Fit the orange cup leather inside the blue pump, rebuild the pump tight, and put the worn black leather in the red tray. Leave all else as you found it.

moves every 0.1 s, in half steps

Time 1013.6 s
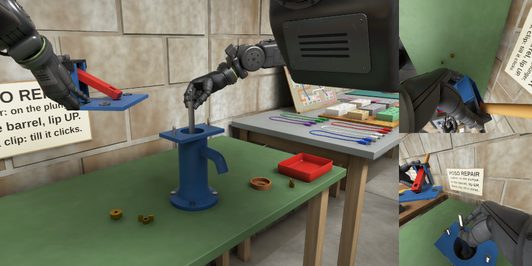C516 R494538446462571441417501555003t511529603i514551604m505538553r491535547l482535543e606501469 L430519415514507599491401508081t513510603i519405602m504406605r491404600l476418589e448478304

R506418500
R506410500e498456512
R508408499e498452512
R510404503e500452511
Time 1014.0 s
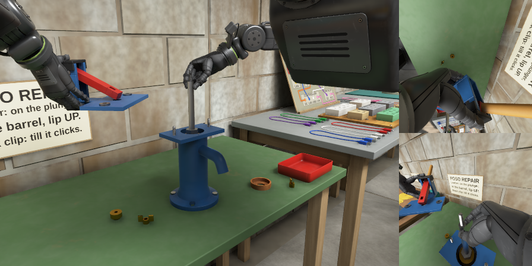C516 R494525446462571441417501555003t511529603i514551604m505538553r491535547l482535543e606494471 L430519415514507599491401508081t513510603i519405602m504406605r491404600l476418589e448478304

R514406507e504454509
R519412514t507530483i506469482r500501499e509458507
R524420521e513458505
R532428530
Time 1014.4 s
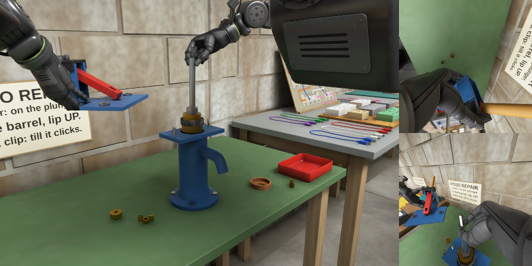C516 R496511448462571441417501555003t512529603i513551604m505538553r491536547l482535543e608487472 L430519415514507599490401508081t513510603i519405602m504406605r491404600l476418589e448478304

R541438542
R551450555
R560462566
R565476573
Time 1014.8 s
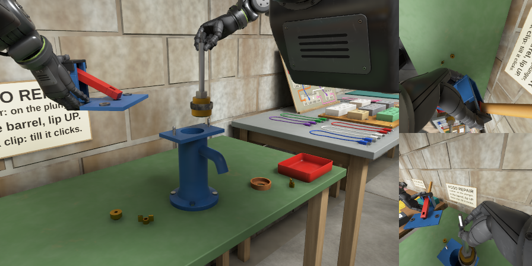C516 R503503457462571441417500555003t511529603i513551604m505538553r491536547l482535543e615483472 L430519415514507599491401508081t513510603i519405602m504406605r491404600l476418589e448478304

R569488578
R570502581
R570518581e547514487 Lr500522505
R568534576t508531483e542514487
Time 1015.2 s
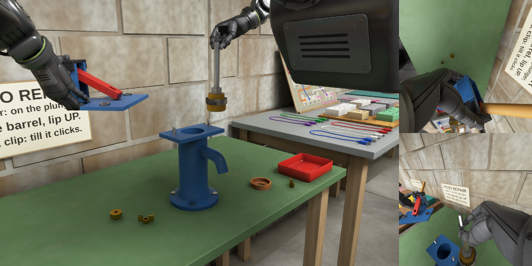C516 R512503469462571441416500555003t512529603i513551604m505538553r491536547l482535543e624485470 L430519415514507599491401508081t513510603i519405602m504406605r491404600l476418589e448478304

R562548567
R553564556
R543576547
R533590534
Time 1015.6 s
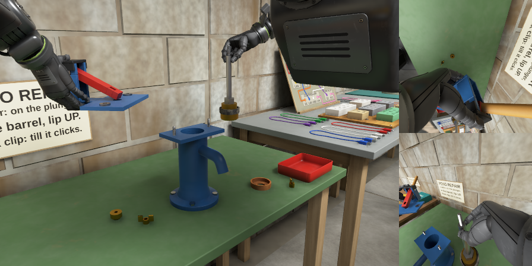C516 R522514481462571441416500555003t512530603i513551604m505538553r491536547l482535543e629489468 L430519415514507599491401508081t513510603i519405602m504406605r491404600l476418589e448478304

R528598525
R519604516
R515606509
R510604504e485544491
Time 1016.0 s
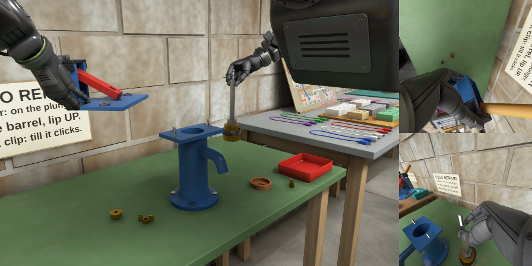C516 R525530485462571441416501555003t512530603i513551604m505538553r491536547l482535543e630497466 L430519415514507599491401508081t513510603i519405602m504406605r491404600l476418589e448478304

R508600499e482542492
R508592499e481542491
R506582498e479542491
R506566498e481536491
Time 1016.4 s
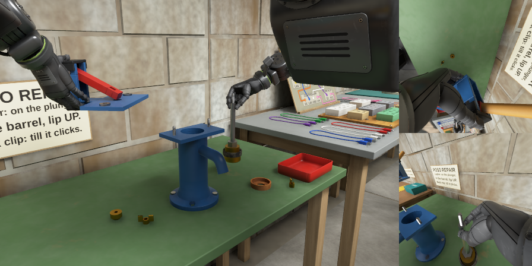C516 R526550486462571441416501555003t512530603i513551604m505538553r491536547l482535543e627505464 L430519415514507599491401508081t513510603i519405602m504406605r491404600l476418589e448478304

R505552496e482530492 Lr499522505
R506542498e484524493
R506532498e485520495
R506520498e488514498
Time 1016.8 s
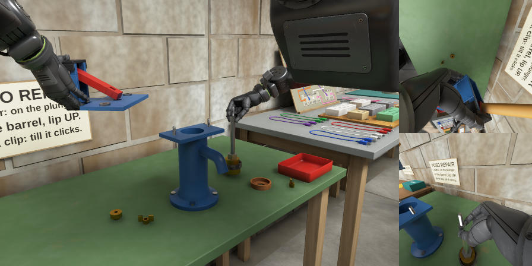C516 R525560485462571441416501555003t512530603i513551604m505538553r491536547l482535543e625509463 L430520415514507599491401508081t513510603i519405602m504406605r491404600l476418589e448478304

R504510500e490510497
R506504498e490504502
R506500498
R506498498
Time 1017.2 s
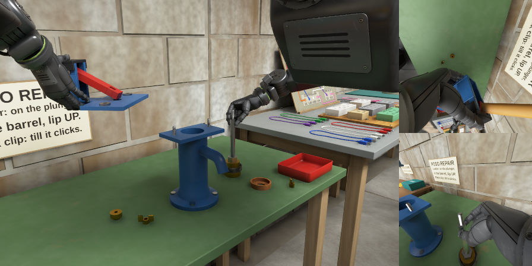C516 R526562486462571441416500555003t513530603i513551604m505538553r491536547l482535543e624510463 L430519415514507599491401508081t513510603i519405602m504406605r491404600l476418589e448478304

hold
hold
hold
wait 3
Rt508530483
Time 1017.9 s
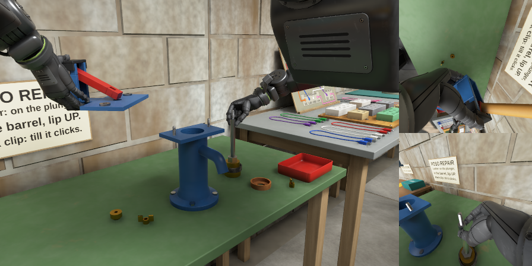C516 R526562486462571441416500555003t513530603i514551604m505538553r491536547l482535543e624510463 L430519415514507599491401508081t513510603i519405602m504406605r491404600l476418589e448478304

hold
hold
hold
R506494498
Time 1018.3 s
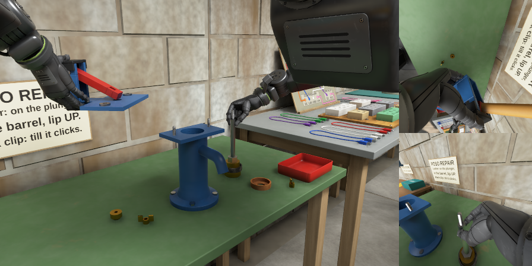C516 R526562486462571441416500555003t514529603i514551604m505538553r491536547l482535543e624510463 L430519415514507599491401508081t513510603i519405602m504406605r491404600l476418589e448478304

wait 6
Lr500522505
R506498498t505525488i505474487
Rt502510496i502489496
Rt500499500i500501500
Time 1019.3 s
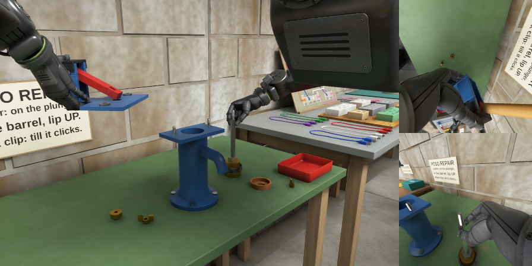C516 R526562486461571441416500555003t514529603i513551604m505538553r491536547l482535543e624510463 L430519415514507599491401508081t513510603i519405602m504406605r491404600l476418589e448478304

Rt500499500i500501500
Rt501499500i500501500
R503498497t500498500i500501500
Rt500494500i500504500m500500501r500500501l500500501
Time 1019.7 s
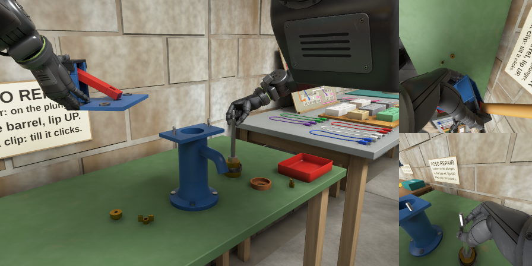C516 R526562486462571441416500555007t514527603i513554605m505538553r491536547l482535543e624510463 L430519415514507599491401508081t513510603i519405602m504406605r491404600l476418589e448478304

Rt499487501i500513500m500499504r500500503
Rt499487501m500499506r500497504l500498504
Ri499507500m500499506r500498505l500499503
Rm500500505r500500503
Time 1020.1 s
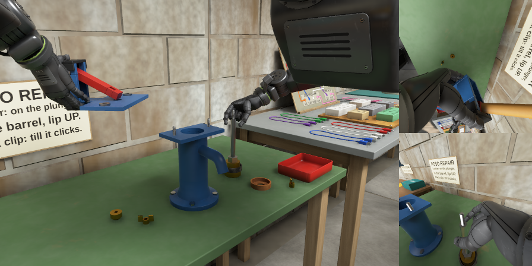C516 R526562485462571441416500555024t513515604i513566605m505537558r491534550l481534546e624510463 L430519415514507599491401508081t513510603i519405602m504406605r491404600l476418589e448478304

Rr500500503l501499503
Rr500501503
R504498500507500497500m500500501r500500502 Lr499522505
R504498500514500492500r500500502l500500501
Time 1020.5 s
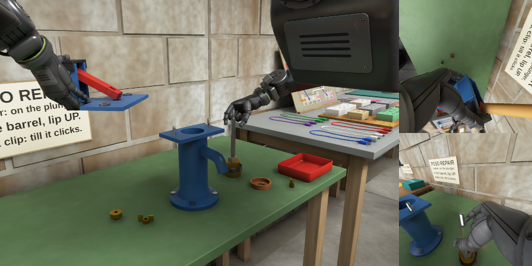C516 R526562485462572441416500555027t513512604i512566605m505537562r491534555l482533549e624510463 L430519415514507599491401508081t513510603i519405602m504406605r491404600l476418589e448478304

R505498502523500486500
R508496503529500482500
R509494505534500477500
R508492503538500476500
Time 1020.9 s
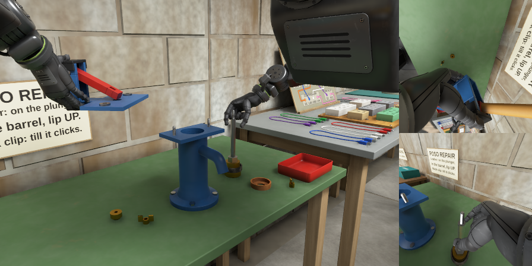C516 R526562486468581451416500555027t513512604i512566605m505536562r492534556l482533550e625505465 L430519415514507599491401508081t513510603i519405602m504406605r491404600l476418589e448478304

R508492503538500476500
R508494503538500476500
R509496505538500476500
R508496503538500476500
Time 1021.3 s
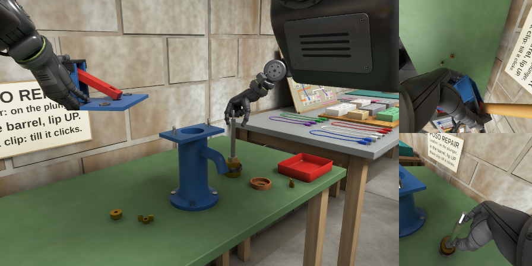C516 R528562488483595473416501555027t513512604i512566605m505536562r492534556l482533550e624499467 L430519415514507599491401508081t513510603i519405602m504406605r491404600l476418589e448478304

R508496503538500476500e484486509
R508494503537500478500
R508496503531500481500
R506496504524500486500
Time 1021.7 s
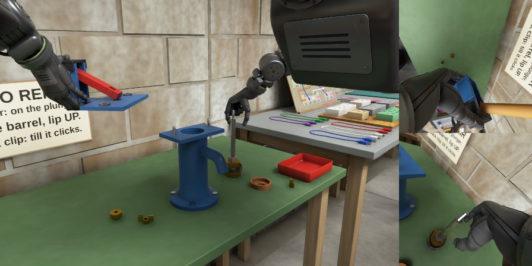C516 R529562490496600494417500555027t513512604i512566605m505536562r492534556l482533550e622497468 L430519415514507599491401508081t513510603i519405602m504406605r491404600l476418589e448478304

hold
R504498500507500495500
hold
hold
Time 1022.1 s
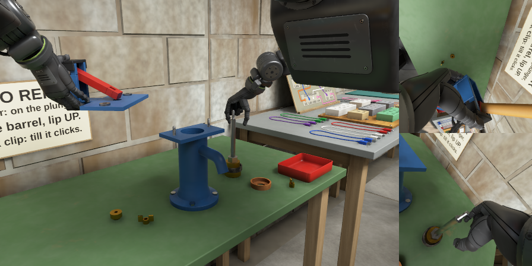C516 R529562490500600500417501555027t513512604i512566605m505536562r492534556l482533550e621497468 L430519415514507599491401508081t513510603i519405602m504406605r491404600l476418589e448478304

hold
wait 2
Rt500497501i501504501m500500504
Rt500491501i503511501m499504519
Rt500483500i504518500m498521535
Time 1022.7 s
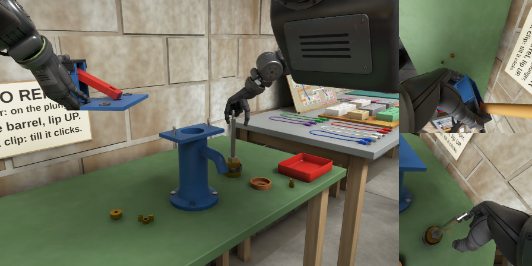C516 R529562490501600500417501555037t513506605i514574606m505537575r492534556l482533550e621497468 L430519415514507599491401508081t513510603i519405602m504406605r491404600l476418589e448478304

Rt500482499i505517499m499541536
Rt500486498i505512498m500543523
Rm502531507 Lr500522505
Rm502517500
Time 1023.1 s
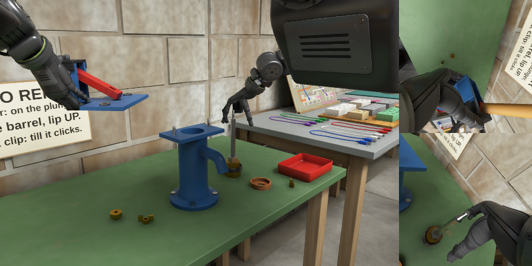C516 R529562490501600500417501555081t513490604i519588605m504581606r492534556l482533550e621497468 L430519415514507599491401508081t513510603i519405602m504406605r491404600l476418589e448478304

hold
Rm500504500
hold
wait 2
R497498488501506502500t500507501i500498500m500497500
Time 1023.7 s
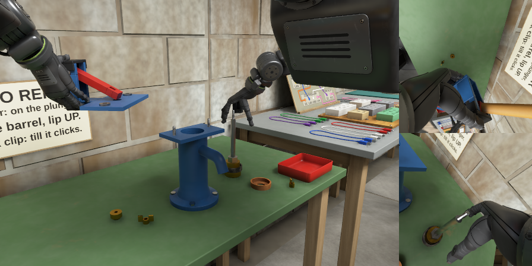C516 R529562490501600500417501555081t513490603i520587605m505590605r492534556l482533550e621497468 L430519415514507599491401508081t513510603i519405602m504406605r491404600l476418589e448478304

R489498479501512502500t500512501i500492500m500492500
R484498472500516500500t500515501i500490500m500488500
R484498472500516500500t500512500i501492499m500488500
R490498480500512500500t500512500i501491499m500488500
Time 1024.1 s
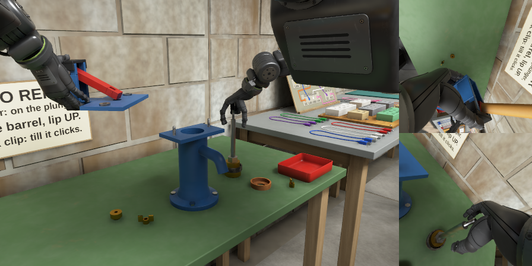C516 R526562486501600500422501562057t513506605i520575605m505576605r492534556l482533550e619499468 L430519415514507599491401508081t513510603i519405602m504406605r491404600l476418589e448478304

Rt500514500i500489500m500488500
Rt500515500i500488500m500488500 Lr499522505
Ri500488500m500488500
Rt500503500m500490500
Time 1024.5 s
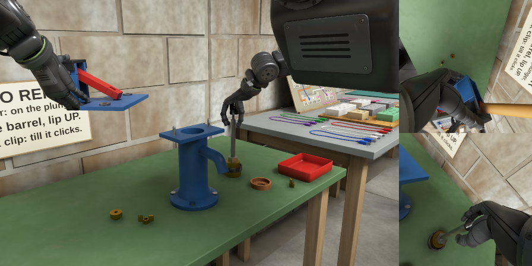C516 R525562486501600500423500564027t513521605i520561605m505561606r492534556l482533550e618500468 L430519415514507599491401508081t513510603i519405602m504406605r491404600l476418589e448478304

Rt500502500i500495500m500495500
Rt500502499i500499500m500499499
Rt501511497i499496499m500496498r500500498l501500499
Rt500502500i500498500m500498500r500500499l501500500
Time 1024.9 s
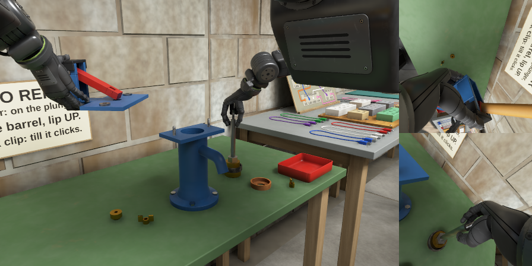C516 R525562486501600500423501564017t513526603i520556605m505556604r492534555l482533549e618500468 L430519415514507599491401508081t513510603i519405602m504406605r491404600l476418589e448478304

Rt500507498i499495499m500495499r500500498l500500499
Rt501512496i499493498m500493498r500500497l500500498
Rt502519493i499490497m500490496l501500498
R504498498501498502500l501501498
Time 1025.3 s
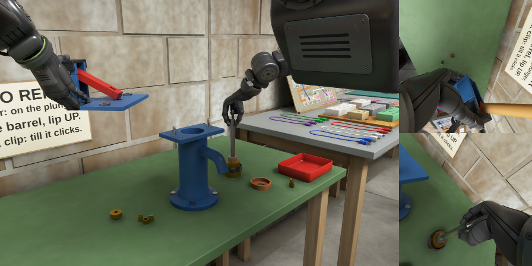C516 R525562486501600500423500564009t513530603i519552604m505551603r492534552l482533547e618500468 L430519415514507599491401508081t513510603i519405602m504406605r491404600l476418589e448478304

Rt502517494i499492498r500500498l501501498
R504496498500498500500i499491497m499492497r500500498
R504496498500490500500t501517493r500500498l500500498
R503498497499452498500t501518493i499490497m500491497r500500498l500500498
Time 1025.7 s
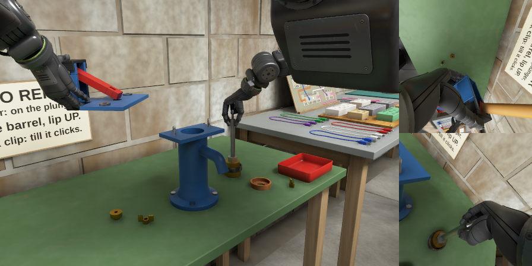C516 R525562486500600500422500562009t513530603i520552604m504551604r492534550l483534545e618500468 L430519415514507599491401508081t513510603i519405602m504406605r491404600l476418589e448478304

R505500496500410500500r500500498e501452513
R506498500500388500500
R506498504501386502500
R502498506501386502500
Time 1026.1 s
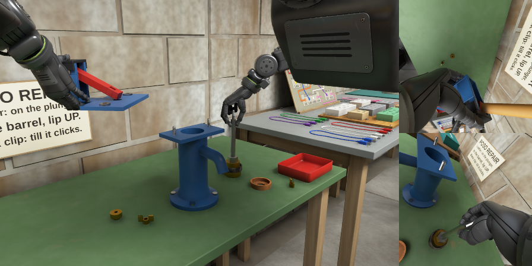C516 R526562486502600500400502502008t514530603i521551604m505551604r492534549l482534544e617493470 L430519415514507599491401508081t513510603i519405602m504406605r491404600l476418589e448478304

R501498502499376503500
R501498497497366503500
R502498495497358503500e389522498
R502498495497378503500
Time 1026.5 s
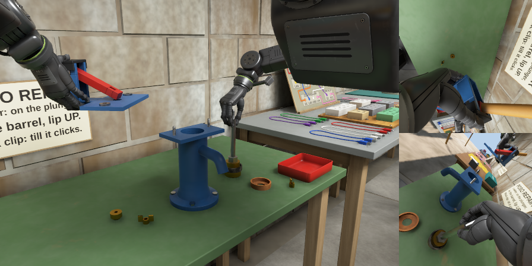C516 R525562486501600501427501432008t514530603i521551604m505551604r492534549l482534544e606497470 L430519415514507599491401508081t513510603i519405602m504406605r491404600l476418589e448478304

R502496495497422503500
Rt500511496i499495498m500495498 Lr500522505
Rt500501500i500499500m500499500
Rt500499500i500501500m500501500
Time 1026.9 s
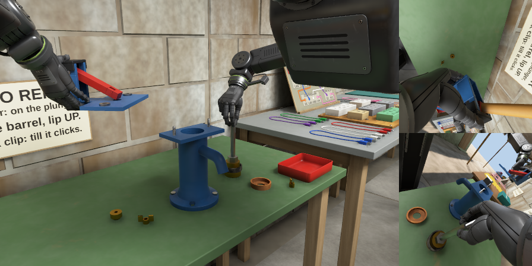C516 R525562486499600500445499417010t514529604i521552605m505551605r492534549l482534544e597498470 L430519415514507599491401508081t513510603i519405602m504406605r491404600l476418589e448478304

Rt500499500i500502500m500502500
R506500498502522499500t500499500i500502500m500503500
R504500498502566499500i500502500
R506498498500608500500t500500499e591484506
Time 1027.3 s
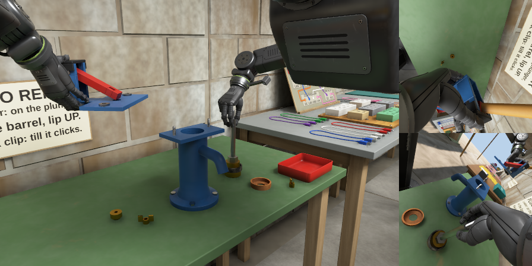C516 R525562486501600501434501424015t514527604i521554605m505554605r492534549l482534544e601498470 L430520415514507599490401508081t513510603i519405602m504406605r491404600l476418589e448478304

R507498497500632500500t500500499
R507496497499634503500
R505496496500624504500t500498500r500500501l500500501
R501494493498612505500t499498501m500501500r500500502
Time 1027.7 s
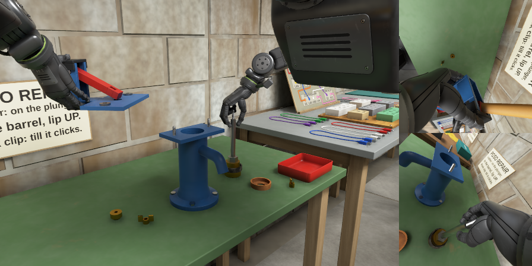C516 R526562486503600501400503499016t514526603i521555605m505554605r492534549l482534544e615491471 L430519415514507599491401508081t513510603i519405602m504406605r491404600l476418589e448478304

R501496491500610504500
R501496493500614504500t499499500i500501500r500500503l500499502
R502496499502624504500t499498500m500501500r500500503 Lr499522505
R502494504503634503500l501499502
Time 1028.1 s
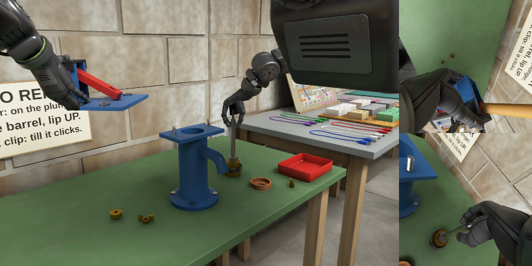C516 R526562485502600499421502561019t513524604i521555605m505555605r492534552l482533546e617493470 L430519415514507599491401508081t513510603i519405602m504406605r491404600l476418589e448478304

R502494504503618503500t499503501i499497501m500501501r500500504l500500504
R503496503503578503500r500500503
Rt500504500i499496500
R506498500t500505500i500494500
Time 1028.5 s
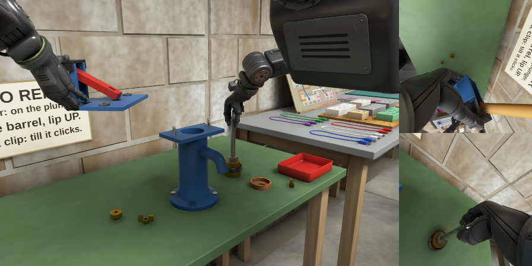C516 R525562486500600500454500589016t512526605i520552605m505557606r492534556l482533550e611499469 L430520415514507599490401508081t513510603i519405602m504406605r491404600l476418589e448478304

Rt501506498i500497499m500496499
R506498498500498500500t501513496i499495498m500493497r500500498l501500498
R504498498500476500500t502519492i498491496m499490496
R504498498500434500500t502519493i498490496r500500497e528474504
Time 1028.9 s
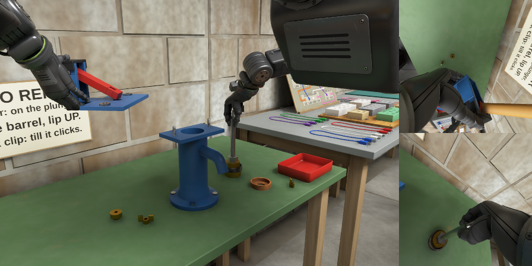C516 R525562485500600500448501586009t513530604i520550605m505552604r492534554l482533548e611499469 L430519415514507599491401508081t513510603i519405602m504406605r491404600l476418589e448478304

R504498498500394500500t502520492i498489496m500492497l501500498
R506498498500368500500i498488496m500492497r500500498
R506498500499366503500t502520491r500500498l500500498e505434513
R506496504500380504500i498489496r500500498l500500498
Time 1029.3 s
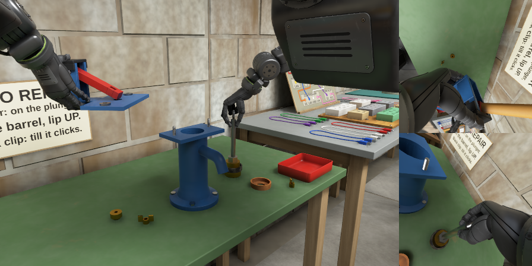C516 R526562485503600499404503529008t513531604i520550605m504552604r492533551l483533546e617491471 L430519415514507599491401508081t513510603i519405602m504406605r491404600l476418589e448478304

R503496507502394506500r500500498
R502496506502394504500e470514501
R503496501502382504500t501519492r500500498l500501498
R502496499499368503500
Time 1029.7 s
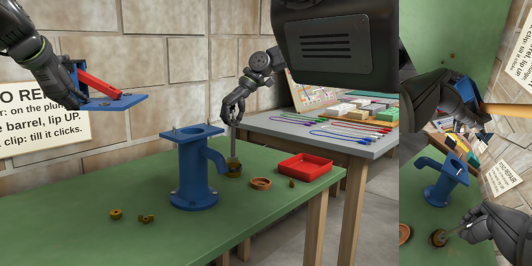C516 R526562486502600502406503465008t514531604i520550605m504552604r492533549l482533544e613490472 L430519415514507599491401508081t513510603i519405602m504406605r491404600l476418589e448478304

R501496497497360503500e391540493
R500496496495382504500r499501499l500501499
R500496496497426503500
Lr500522505
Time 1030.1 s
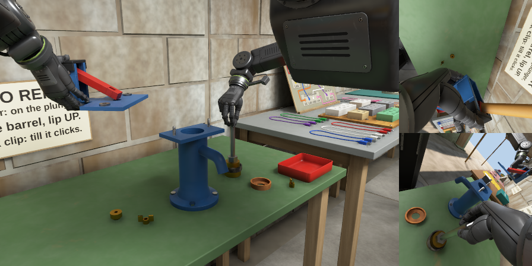C516 R525562486499600500444500417008t514531604i520550605m504551604r491534548l482534543e598496470 L430520415514507599490401508081t513510603i519405602m504406605r491404600l476418589e448478304

hold
Rt500519491r500501499l500501500
hold
hold
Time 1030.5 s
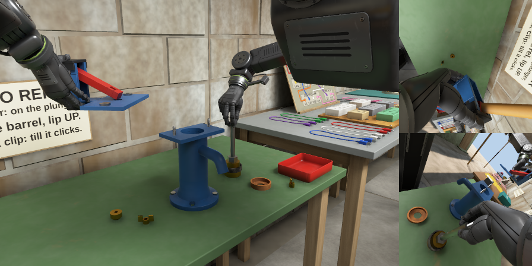C516 R525562486499600500445500416008t513530603i520550605m504551604r491535547l482535543e597496470 L430519415514507599491401508081t513510603i519405602m504406605r491404600l476418589e448478304

hold
Rt499512496i499492497m501495498r500501499
hold
R506496498
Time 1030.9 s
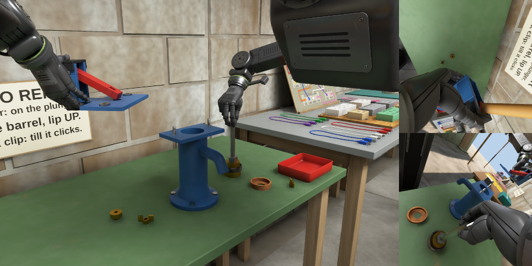C516 R525562486500600500445500416009t513529604i520549605m506551604r492536547l482535543e597496470 L430519415514507599491401508081t513510603i519405602m504406605r491404600l476418589e448478304

Rt499514495
hold
Rt499510497i498495499m500497499
R503496497500500500500t500503499i500499499m500499499
Rt500499500i500501500m500501500
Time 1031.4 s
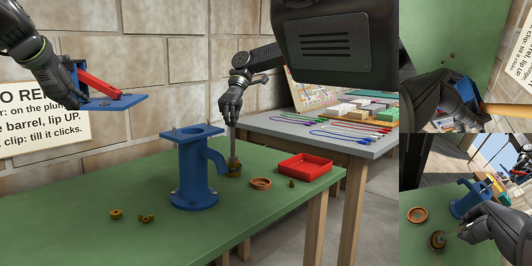C516 R525562486500600500445500416010t512529604i521550605m506552604r492536547l482535543e597496470 L430519415514507599491401508081t513510603i519405602m504406605r491404600l476418589e448478304

R506498498t500499500i500501500m500501500
R506498498500512500500t500498500i500502500m500502500
R504498498500552500500t500498500i500503500m500503500e544490506 Lr499522505
R504498498500596500500t500498500i500503500
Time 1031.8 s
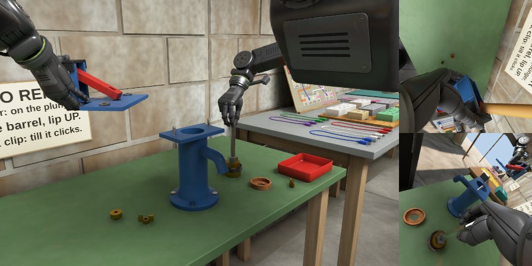C516 R525562486500600500438501422015t513526604i521552605m506554604r492536547l482535543e599495471 L430520415514507599490401508081t513510603i519405602m504406605r491404600l476418589e448478304

R504498498500624500500m500501500
R506496498501632502500t500498500i500502500r500500501l500500501
R503496497500620504500r500499503l500498502e548440506
R501494493500606504500i500502500m500500501r500498506l501498505e524444505
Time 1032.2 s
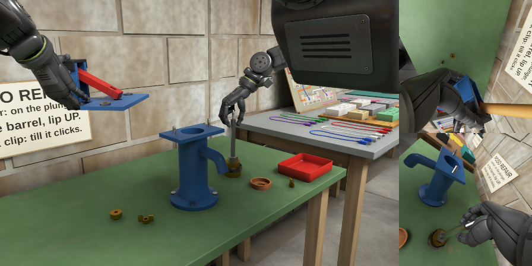C516 R525562486502600501400502491019t512524604i521555605m506555604r492535549l482534544e613488472 L430519415514507599491401508081t513510603i519405602m504406605r490404600l476418589e448478304

R501496491498596505500t500499500m500501501r500500504l500499503
R501496491497598503500r500500502 L504492498
R500498496499606503500r500500502l500500501
R500496500502620504500i499500500
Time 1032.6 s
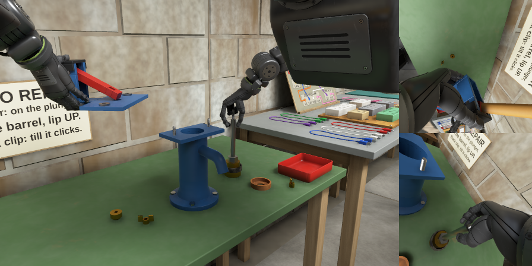C516 R525562485502600499412503547021t512523604i520556605m506556605r492534553l482534547e615487472 L430519415514507599491401508081t513510603i519405602m504406605r490404600l476418589e448478304

R502494504503632503500l500500501e459550495
R502494504505614502500t500505500i500496500m500495500r500499502l501499502
R501494502505572502500
Ri500496500m500495500r500500502
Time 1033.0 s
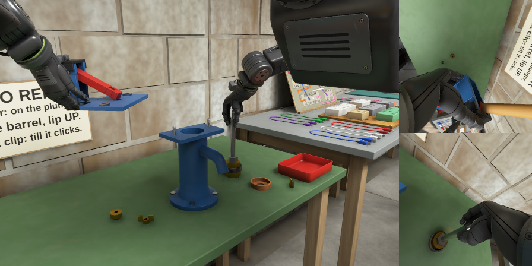C516 R524561485500600500452500588014t512526605i520553605m506552606r492533555l482533549e609494471 L430520415514507599490401508081t513510603i519405602m504406605r490404600l476418589e448478304

Ri500495500m500495500l500500501
R506498500500500500500t500499500m500499500
Rt501505499i500499500m499497499
R506500498500474500500t501513496i499497499m499494497r500500498l500500498
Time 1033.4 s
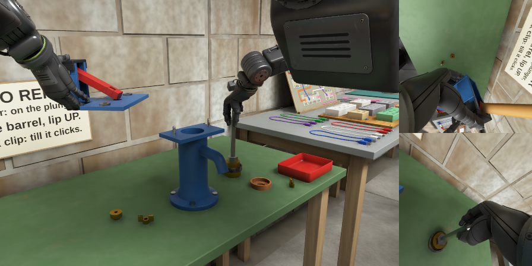C516 R524561485500600500454500589012t513526605i520549605m506551606r492534556l482533550e609494471 L430519415514507599491401508081t513510603i519405602m504406605r490404600l476418589e448478304

R506500498500430500500t502520493i498494497m499490495l501500498 Lr500522505
R506500498500392500500t502520492i498493497m499489495r500500497e538464504
R506498498498374501500t501519493m500488495l501500498
R504498498499376503500t499518493m500488495r500500498e496426510
